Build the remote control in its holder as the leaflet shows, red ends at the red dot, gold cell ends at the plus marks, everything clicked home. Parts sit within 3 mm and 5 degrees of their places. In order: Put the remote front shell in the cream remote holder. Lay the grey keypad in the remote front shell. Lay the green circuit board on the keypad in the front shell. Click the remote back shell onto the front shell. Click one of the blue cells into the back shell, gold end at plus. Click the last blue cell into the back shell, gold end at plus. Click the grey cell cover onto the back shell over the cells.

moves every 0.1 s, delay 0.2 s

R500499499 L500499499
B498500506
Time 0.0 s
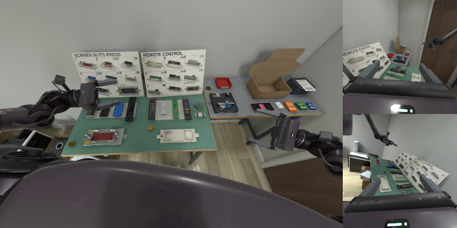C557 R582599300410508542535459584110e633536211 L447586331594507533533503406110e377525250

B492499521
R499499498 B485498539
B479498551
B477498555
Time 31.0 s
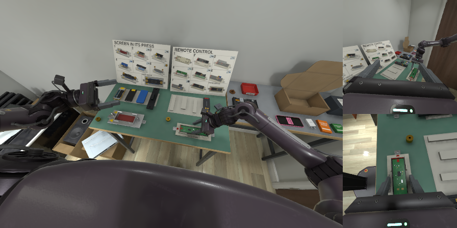C557 R535651320443581511519500598051e617587252 L447585330594507533533503406110e378524250

R514494517500526500500e503504487
R515496519501527500500
R516496520501528500500
R517497521500528500500
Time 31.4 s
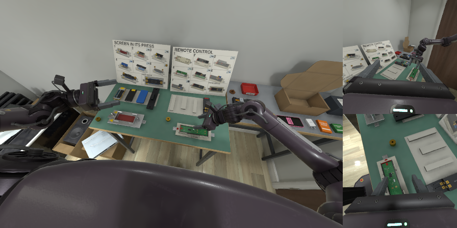C557 R540646327449582528548500588066e619586248 L447585330594507533533503406110e378524250

R518498520500527500500
R518497520501527500500
R518496520501528500500
R518496519500528500500
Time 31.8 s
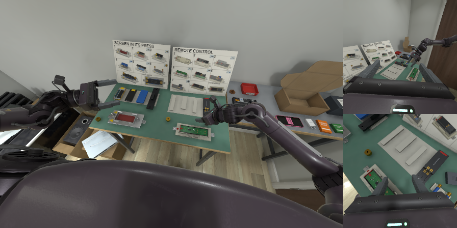C557 R546645336463582544577500564066e618588246 L447586331594507533533503406110e378524250

R519497518500527500500
R518497517500527500500
R517498516500527500500
R514500514501522500500
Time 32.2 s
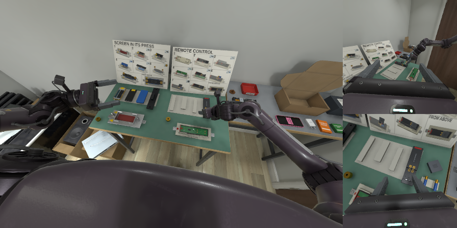C557 R555643346488582557598500521066e615591249 L447586331594507533533503406110e378524250

R511503512500516499500
R508509512500509499500
R505512512
R504508507
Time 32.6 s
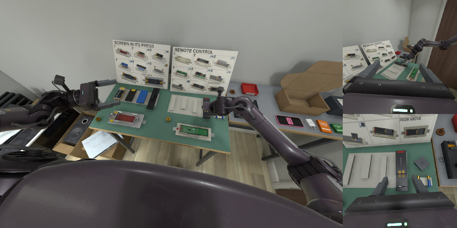C557 R561643352506581558600500490066e609595254 L447586330594507533533503406110e378524250

R502502501
hold
hold
R501504502500500501494
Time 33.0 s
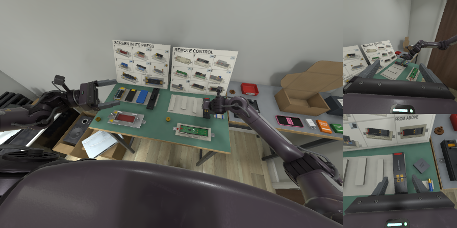C557 R563647357509581557599499485066e608595256 L447586330594507533533503406110e378524249

R501510506
R501515510
R502517511501499500500
R502515510
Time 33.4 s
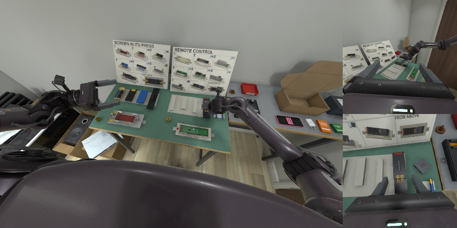C557 R563650358509582557599500485066e607595257 L447586330594507533533503406110e378524250

R502512508
R501510506
R501508505
R501504502
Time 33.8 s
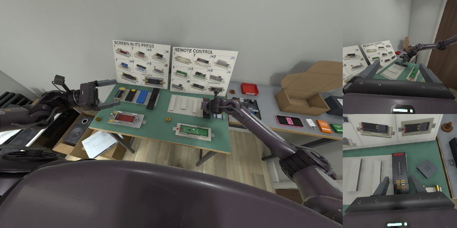C557 R563657363508581558599500486060e606595259 L447586330594507533533503406110e378524249

hold
hold
R501500499500500500480
hold
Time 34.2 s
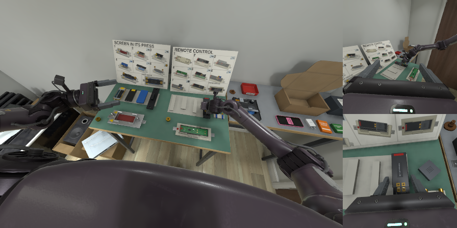C557 R563659365508581558599500486060e605595260 L447586330594507533533503406110e378524249

hold
hold
hold
hold
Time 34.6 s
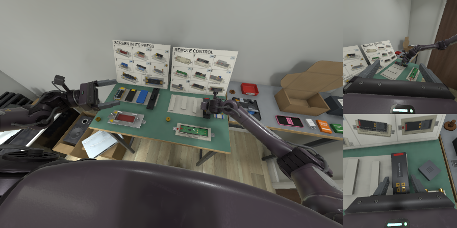C557 R563659365508581558599500486054e605595260 L447586330594507533533503406110e378524250

hold
hold
R501488499500500500493
R500478497
R496473492500496501504e504499496
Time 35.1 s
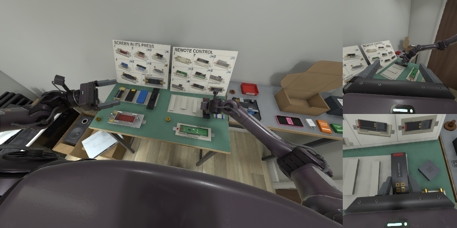C557 R563659365508581558599500486045e605595260 L447586330594507533533503406110e378524250

R491475485500490501500e507499492
R489483482500482500500
R487493480500476500500
R485499477500474500500
